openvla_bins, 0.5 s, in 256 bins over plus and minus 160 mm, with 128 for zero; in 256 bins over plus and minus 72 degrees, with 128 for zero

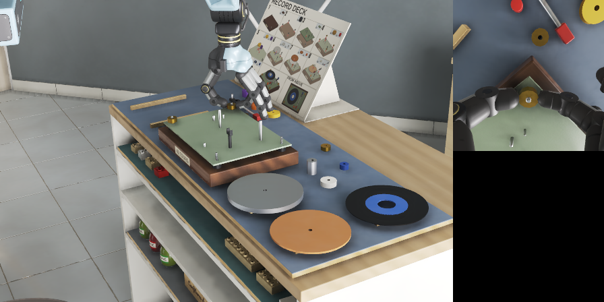R 14 -121 1951, 4 91 42, 95 9 -28, 22, tips 0 -24 158, 30 97 175, 0 22 160, -30 99 175. Base. Camera 795, -4 -90 -42

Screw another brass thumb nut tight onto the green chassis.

128 129 128 126 79 105 46 128 126 128 128 128 128 128 131 129 128 128 128 128 128 128
